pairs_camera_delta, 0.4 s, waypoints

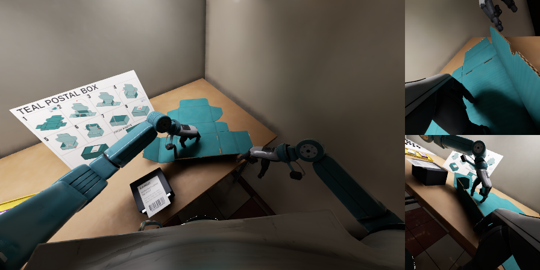R 193 135 561, -24 73 64, -77 -55 34, 60, tips 15 -4 124, 15 98 126, 6 43 74. L -56 38 665, 0 59 81, -88 38 -27, 34, tips 15 -11 125, 15 -78 125, 6 -44 74. Base. Head -6 54. Camera 1415, 0 -59 -81

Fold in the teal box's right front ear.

R: position x=-17 y=-29 z=+36 rotation rx=+0.1 ry=+8.9 rz=+11.4 thumb thumb_x=+0 thumb_y=+0 thumb_z=+0 middle middle_x=+0 middle_y=+0 middle_z=-1 | L: position x=-3 y=+12 z=+15 rotation rx=-0.2 ry=-0.1 rz=+0.0 grip=-3 thumb thumb_x=+0 thumb_y=-8 thumb_z=+0 index index_x=-1 index_y=-9 index_z=+0 middle middle_x=+0 middle_y=+0 middle_z=+0 | base forward=+0 left=+0 turn_left=+0.0
